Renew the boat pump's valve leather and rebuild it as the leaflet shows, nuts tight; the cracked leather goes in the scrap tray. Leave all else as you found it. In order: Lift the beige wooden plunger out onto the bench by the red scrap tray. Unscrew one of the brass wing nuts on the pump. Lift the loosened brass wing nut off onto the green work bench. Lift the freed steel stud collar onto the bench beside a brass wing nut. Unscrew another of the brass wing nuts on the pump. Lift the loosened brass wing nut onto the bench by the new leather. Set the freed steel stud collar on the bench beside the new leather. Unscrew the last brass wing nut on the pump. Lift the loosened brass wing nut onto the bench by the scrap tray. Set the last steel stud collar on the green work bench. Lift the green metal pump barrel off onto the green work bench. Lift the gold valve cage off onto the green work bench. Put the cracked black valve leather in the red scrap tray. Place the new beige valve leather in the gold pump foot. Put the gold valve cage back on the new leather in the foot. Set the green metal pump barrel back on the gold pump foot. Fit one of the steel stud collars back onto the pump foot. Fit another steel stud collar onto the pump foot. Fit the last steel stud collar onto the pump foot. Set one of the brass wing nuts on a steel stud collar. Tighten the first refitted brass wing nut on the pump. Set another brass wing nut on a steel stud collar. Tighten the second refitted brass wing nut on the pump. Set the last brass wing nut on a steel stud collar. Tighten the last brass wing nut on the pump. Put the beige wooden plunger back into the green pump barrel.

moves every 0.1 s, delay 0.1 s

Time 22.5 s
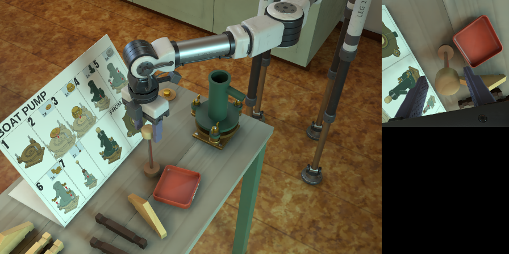C547 R476717448500600500575500434055e558665487

R502462503500500500460
R507460510499501501460
R512464518499503502460
R514477519499503502460
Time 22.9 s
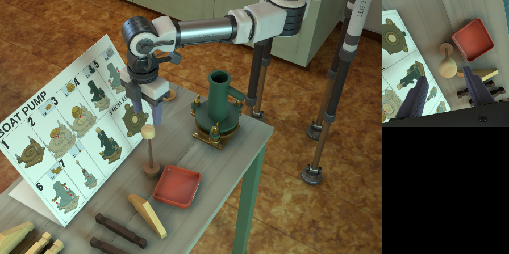C547 R477703450499600499575500434046e559658488

R513490518499502502468
R518497525498503503500
R527495535497505504500
R538493543496506506500
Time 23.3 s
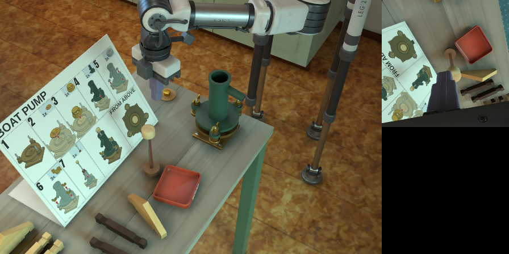C547 R483696459495600497572501431000e573654483

R543492545496507506500
R548493544496507506500
R551492541496507506500
R555492536496507506500
